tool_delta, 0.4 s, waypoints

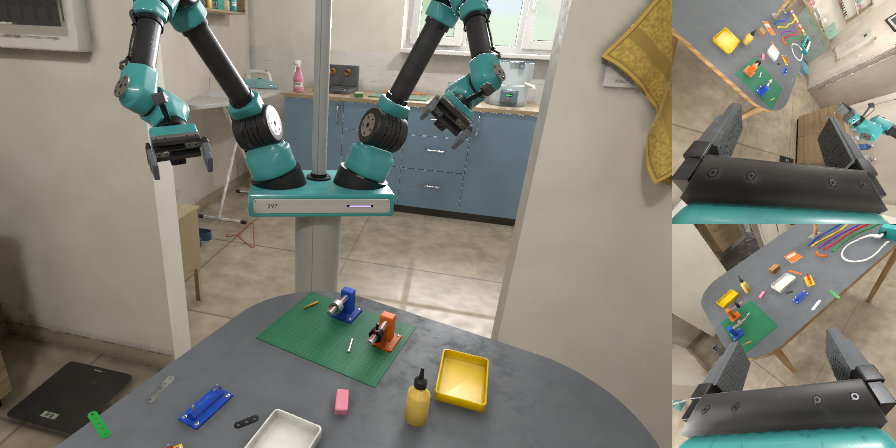R -300 253 884, 42 43 -80, -90 7 -43, 94. L 267 191 1088, -44 33 -84, -77 -61 17, 94. Camera 536, 2 39 92, 100 -4 0

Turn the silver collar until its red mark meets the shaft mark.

R469439614496474548500 L500500500
